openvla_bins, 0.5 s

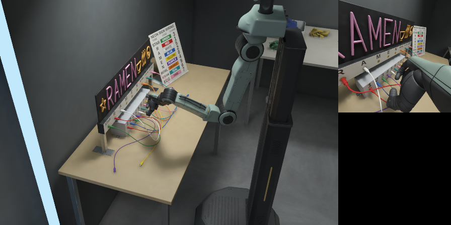R -126 -8 2165, -47 70 54, -3 -62 78, 16, tips 22 32 129, 23 81 131, 8 52 89, -13 48 79. Base. Camera 2305, 0 -81 -59

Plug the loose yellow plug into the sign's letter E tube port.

130 193 64 128 103 113 35 128 128 128 128 128 128 128 128 128 128 128 128 128 128 128
